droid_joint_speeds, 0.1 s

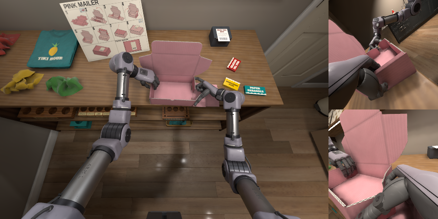R joints 17 13 94 61 -67 3, 576 -170 883, -3 74 -67, 97 17 15, 96, tips 46 -33 110, 22 42 64, 5 136 116, -11 37 58, -27 36 55. L joints 44 -6 65 44 -102 -75, 601 74 894, -1 -17 -99, 3 98 -17, 8, tips 15 -40 121, 22 -63 125, 5 -64 124, -12 -64 122, -32 -65 110. Torso joints 518. Base. Head 0 69. Camera 216 0 1526, 36 0 -93, 0 -100 0

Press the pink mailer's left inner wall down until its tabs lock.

[0.00, 0.00, -0.01, 0.00, 0.00, 0.00, 0.00, 0.000, 0.000, 0.000, 0.000, 0.000, 0.000, 0.000, -0.003, 0.009, 0.000, 0.000, 0.000, 0.000, 0.000, 0.000, -0.03, 0.25, -0.15, 0.73, 0.18, -0.14, 1.00, -0.005, 0.014, 0.008, 0.000, 0.000, 0.000, 0.000, 0.012, 0.000, 0.000, 0.000, 0.000, 0.000, 0.000, 0.000, 0.000, 0.000, 0.000, 0.00, 0.00, 0.00]
